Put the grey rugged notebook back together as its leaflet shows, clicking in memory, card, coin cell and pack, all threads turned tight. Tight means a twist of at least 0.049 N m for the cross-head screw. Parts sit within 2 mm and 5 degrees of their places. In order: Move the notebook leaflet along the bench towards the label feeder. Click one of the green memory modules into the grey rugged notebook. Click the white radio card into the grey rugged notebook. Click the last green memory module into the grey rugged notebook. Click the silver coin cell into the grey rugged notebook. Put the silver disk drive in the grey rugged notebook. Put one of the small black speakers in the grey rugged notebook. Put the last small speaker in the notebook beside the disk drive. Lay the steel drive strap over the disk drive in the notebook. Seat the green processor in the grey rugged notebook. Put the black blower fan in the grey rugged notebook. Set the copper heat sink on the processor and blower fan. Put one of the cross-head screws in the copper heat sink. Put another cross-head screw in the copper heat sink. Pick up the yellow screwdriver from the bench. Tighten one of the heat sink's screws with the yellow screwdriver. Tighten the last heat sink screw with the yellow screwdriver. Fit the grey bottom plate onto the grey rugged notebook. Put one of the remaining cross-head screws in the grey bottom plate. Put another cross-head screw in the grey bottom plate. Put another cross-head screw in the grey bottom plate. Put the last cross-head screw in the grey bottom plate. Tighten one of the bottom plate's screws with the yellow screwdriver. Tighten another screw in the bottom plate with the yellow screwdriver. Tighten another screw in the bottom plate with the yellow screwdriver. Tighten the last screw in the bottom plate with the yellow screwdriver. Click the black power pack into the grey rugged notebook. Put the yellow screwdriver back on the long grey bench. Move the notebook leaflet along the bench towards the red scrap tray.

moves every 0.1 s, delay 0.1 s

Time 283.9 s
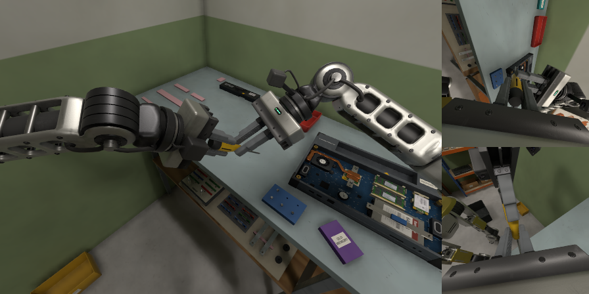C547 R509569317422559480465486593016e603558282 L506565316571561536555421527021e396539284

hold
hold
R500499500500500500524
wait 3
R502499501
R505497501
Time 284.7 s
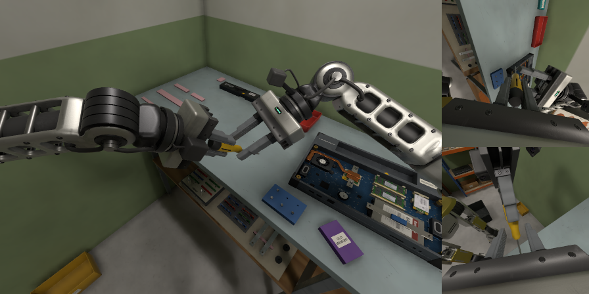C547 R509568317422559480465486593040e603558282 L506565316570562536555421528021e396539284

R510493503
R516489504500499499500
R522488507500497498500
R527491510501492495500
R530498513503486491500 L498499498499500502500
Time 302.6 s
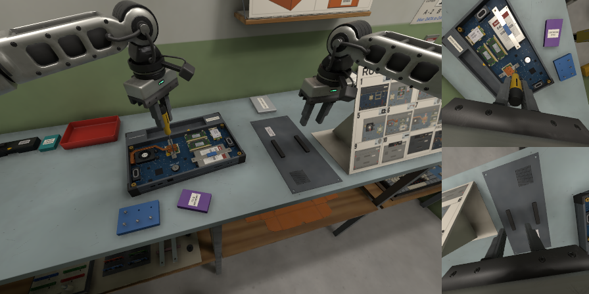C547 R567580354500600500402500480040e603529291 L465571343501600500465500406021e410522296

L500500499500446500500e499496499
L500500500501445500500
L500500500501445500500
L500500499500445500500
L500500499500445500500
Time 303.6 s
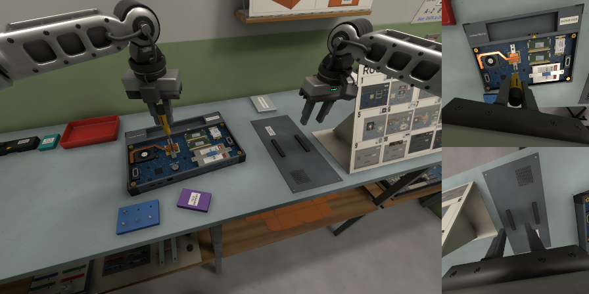C547 R567579354500600500402500480040e603528291 L465570343499600501599501510021e410520296

L500500500500445500500
L500500500500445500500e502495501
L501501500500449500500
L501503500500468500500
L500506500
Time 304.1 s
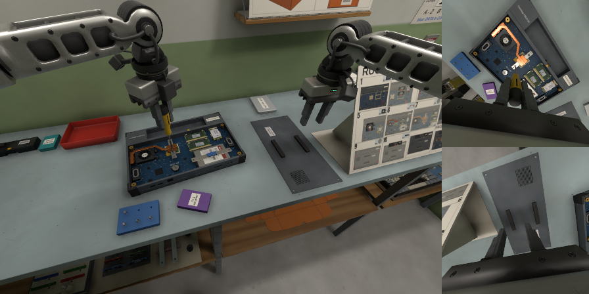C546 R567580354500600500402500480040e603529291 L466571343498600500548501587021e411519296

L499504500500498500500
hold
hold
L500502500499523500500
L499502500500546500500
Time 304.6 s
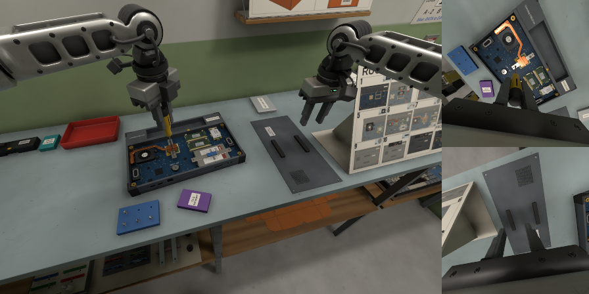C547 R567580354500600500402500480040e603529291 L466572343499600500547501588021e411520296

L499502499500555500500
L499502500500555500500
L499502500500555500500
L499502501500556500500
L499502501500556500500
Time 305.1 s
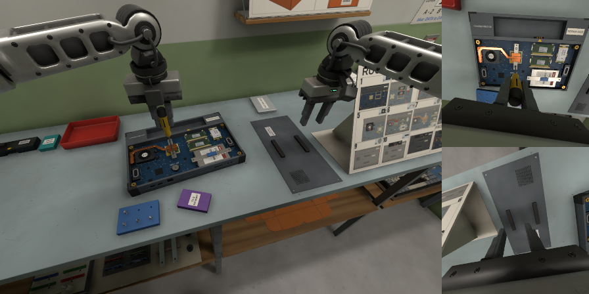C546 R567580354500600500402500480040e603529291 L465572342499600501600501508021e411521296

L500502501500556500500
L500502501501556500500
L500502501501556499500
L500502501500556499500
L501502502500556499500e500499500
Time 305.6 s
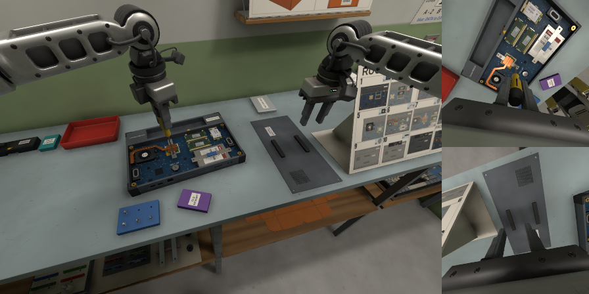C546 R567580354500600500402500480040e603529292 L465572343500600501559501419021e410522296

L501502501501556499500
L501502501501556499500
L502502501500556499500
L502502501500556499500
L502502501500556499500
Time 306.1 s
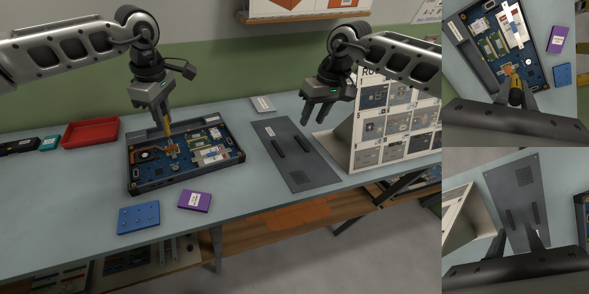C546 R567580354500600500402500480040e603529291 L465572343500600500463500407021e410522296

L502502500500556498500
L502502500500556499500
L502502500500556499500
L502502500499556499500
L502502500499556499500
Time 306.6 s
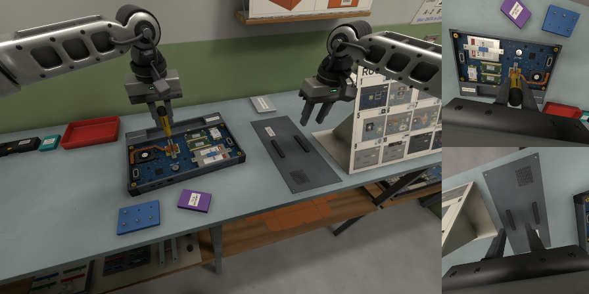C546 R567580354500600500402500480040e603529291 L465572343500600499401500483021e411523296

L501502499499556499500
L501501499499552499500
L501498499499533499500
L501496499499509499500e499495499
L500496500500480500500
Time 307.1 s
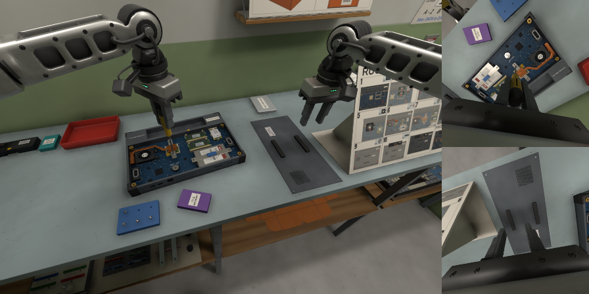C547 R567580354500600500402500480040e603529291 L466572343500600498419501558021e412523296

L500498501501457500500
L500500501500447500500
L499500500500446500500
L499500500500446500500
L499499500500445500500
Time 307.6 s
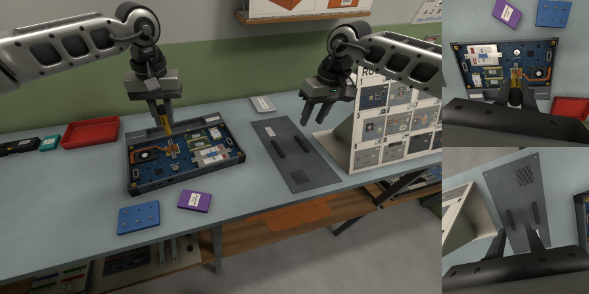C547 R567580354500600500402500480040e603529291 L466571343501600499400501491021e411522296

L500499500500445500500
L500500500500445500500
L500500500500445500500
L500500499500446500500e497496498
L500500499500446500500
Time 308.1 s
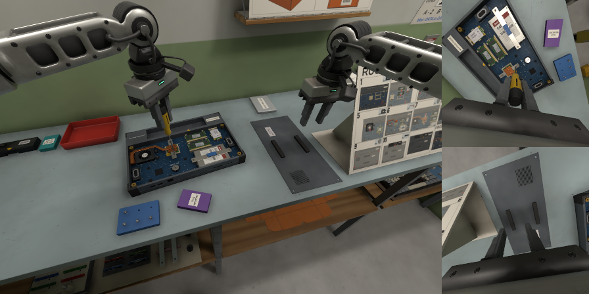C547 R567580354500600500402500480040e603529291 L465571343501600500456500410021e410522296

L500500500500445500500
L499501500500445500500
L500500499500445500500
L500499499500445500500
L500499500500445500500
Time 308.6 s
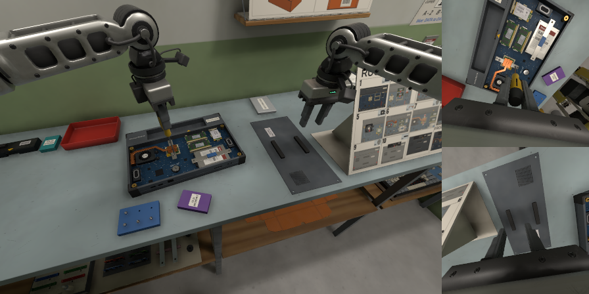C547 R567581354500600500402500480040e603529291 L465572343501600501562500421021e410522295

L500500500500446500500
L500500500500446501500
L501500499500445501500e503494501
L501500500500445500500
L501499500500445500500
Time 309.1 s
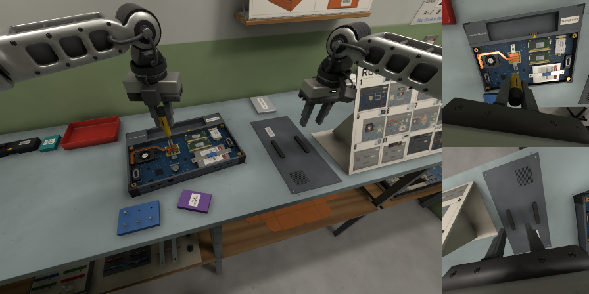C547 R567580354500600500402500480040e603528291 L465571342499600501599501511021e411520296

L500499500500445500500
L501500500500445500500
L501501500500449500500
L500503500500468500500
L500505500
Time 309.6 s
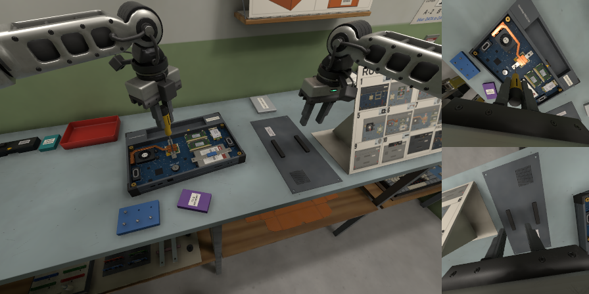C547 R567580354500600500402500480040e603529291 L466571342498600500548501588021e411519296

L500504500500498500500
hold
hold
L500502500500523500500
L499502500500546500500
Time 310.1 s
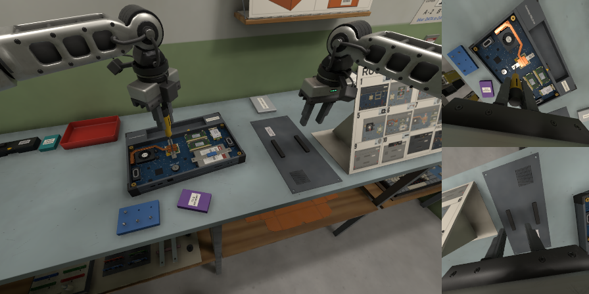C547 R567580354500600500402500480040e603529291 L466572343498600500547501588021e411520296

L499502500500555500500
L499502500500555500500
L499502500500556500500
L499502501500556500500
L499502501500556500500
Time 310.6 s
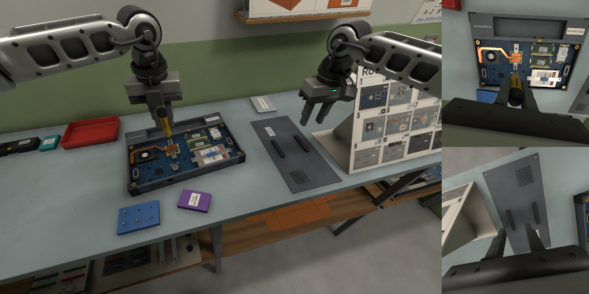C546 R567580354500600500402500480040e603529291 L465572342499600501598501518021e411521296

L500502501500556500500
L500502501500556499500
L500502501500556499500e497499498
L500502501501555499500
L501502501501555499500
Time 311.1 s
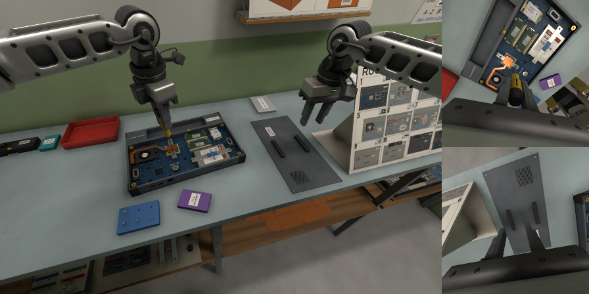C546 R567580354500600500402500480040e603529291 L465573343500600501559501419021e410521296

L501502502500556499500
L502502502500556499500
L502502501500556499500
L502502500501556499500
L502502500500556498500
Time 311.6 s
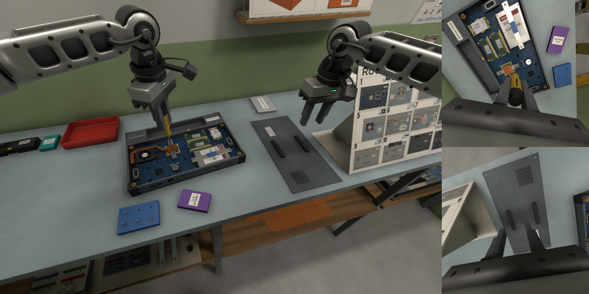C546 R567580354500600500402500480040e603529291 L465573343500600500463500407021e411522296

L502502500500556498500
L502502500499556499500
L502502500499556499500
L502502499499556499500
L501502499500556499500e500498500
